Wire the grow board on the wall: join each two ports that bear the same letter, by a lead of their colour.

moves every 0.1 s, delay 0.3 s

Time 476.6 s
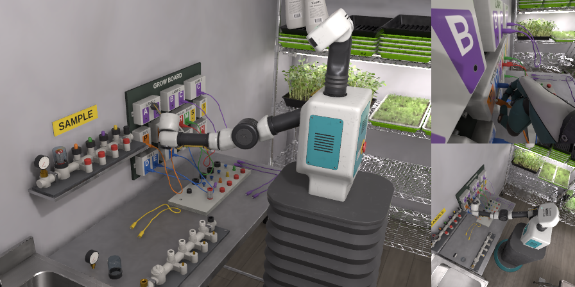C524 R449694692453580538562500578000t515536605i519555609m507545562r490544556l478542550e529656623

R497493497
R497494497
R498494497
R498494498
R498495498
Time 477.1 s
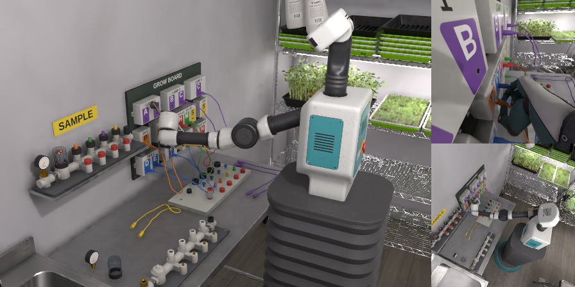C524 R448693691453580537562500578000t515536605i519556609m507545562r490544556l478542550e529656623

R497495498
R497494498
R497495499
R497497500
hold
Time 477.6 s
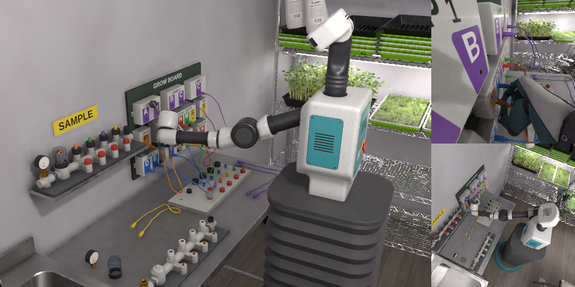C524 R448692690453580537562500578000t514536605i519556609m507545562r490544556l478542550e528655623

R498498500
hold
hold
R501499498
R503500496
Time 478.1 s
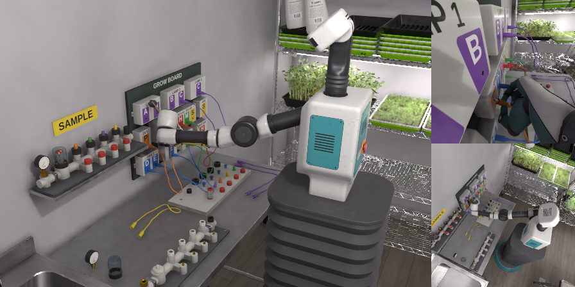C524 R447691690452580537562500578000t514536605i519556609m507545562r490544556l478542550e528654623

R506502495
R507502495
Rt506521488i505479485r500500499
R503498497t505517491i503483489m500500499
Rt504512494i502487492
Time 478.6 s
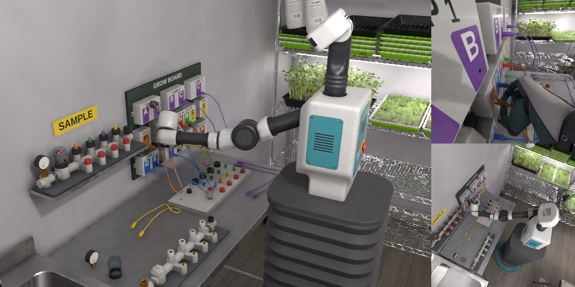C524 R448692690452580537562500578000t515536606i519556609m507545562r490544556l478542550e529657622

Ri503487492
hold
hold
hold
R501498498
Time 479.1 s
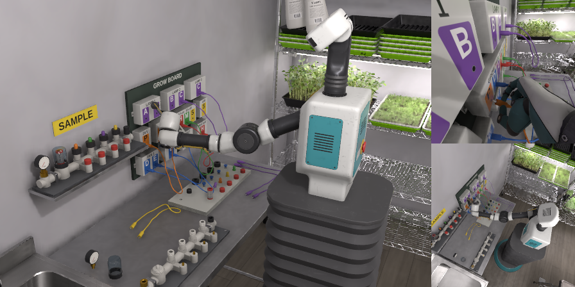C524 R450693689453580537562500578001t516535606i520555609m507545561r490544555l478542550e530659621

R501499498
R501501499
R502503500500499499500
R502505501
R501506501500499500500
R500506502500499500500
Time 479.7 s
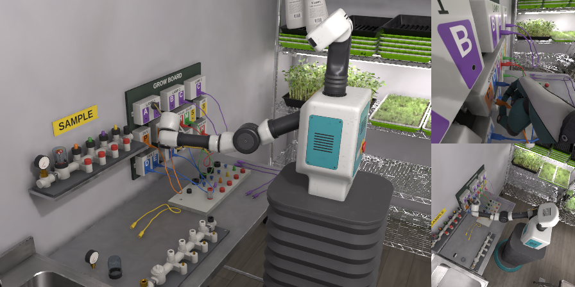C524 R449693689453580537562500578001t516535606i518555609m507545561r490544555l478542550e530660621

R498505503m500500501
R496502503
R496499501
R497495500t503514493i503486491l500500501
Rt504516491i504484489
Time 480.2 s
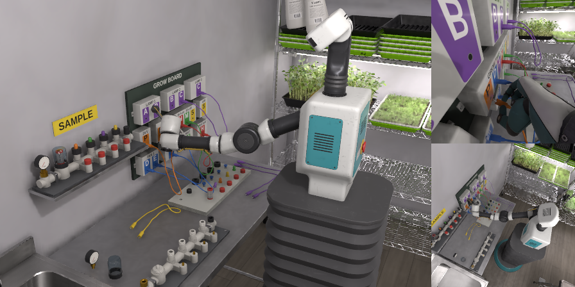C524 R449697691453580536561500579001t516535606i518555609m507545562r490544555l478542550e530659622

R498494499t504519490i504482487
R498494499t505521488i505480485
R498493498t505523486i505478483
R498493498t506525484i506476481
R499494498
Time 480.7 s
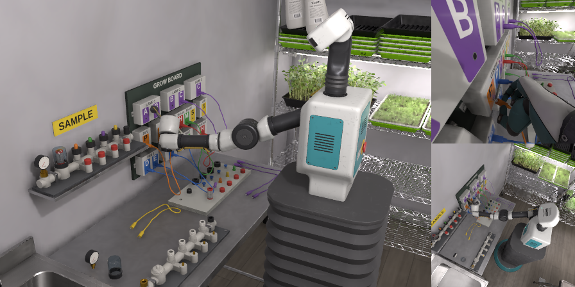C524 R448697691453580536561500579000t515535606i518555609m507545562r490544555l478542551e529656623

R498494498
R498494498
R499494497
R499493497500499500500
R498493497
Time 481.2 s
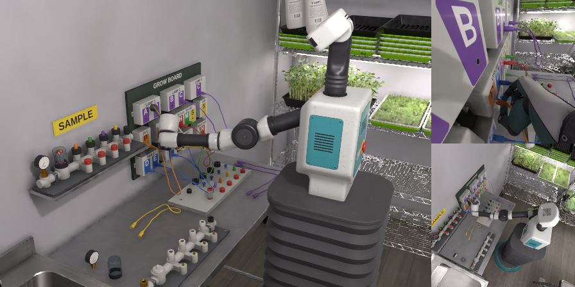C524 R448695691453580536561500579000t514536606i519556609m507545562r490544555l477542551e529656623

R498492498
R498491498
R498490498
R497490498
R497489498
